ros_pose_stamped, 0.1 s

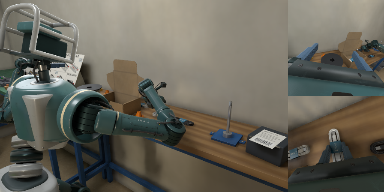R 552 -164 18, 59 1 -81, -7 -99 -7, 34. L 313 371 271, 89 -46 -7, -46 -88 -10, 110. Base. Camera -324 -794 463, 72 62 -32, 64 -77 -3
right_pose: {position: {x: 0.5519, y: -0.1637, z: 0.0178}, orientation: {x: -0.950, y: 0.046, z: -0.309, w: 0.022}}
right_gripper: {position: 0.0345}
left_pose: {position: {x: 0.3129, y: 0.3706, z: 0.2706}, orientation: {x: 0.701, y: -0.207, z: 0.670, w: 0.129}}
left_gripper: {position: 0.1100}
base: {forward: 0.0000, left: 0.0000, turn_left: 0.000}

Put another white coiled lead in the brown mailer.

right_pose: {position: {x: 0.5519, y: -0.1636, z: 0.0179}, orientation: {x: -0.950, y: 0.047, z: -0.309, w: 0.023}}
right_gripper: {position: 0.0000}
left_pose: {position: {x: 0.3130, y: 0.3707, z: 0.2705}, orientation: {x: 0.702, y: -0.207, z: 0.669, w: 0.129}}
base: {forward: -0.0001, left: -0.0002, turn_left: 0.000}
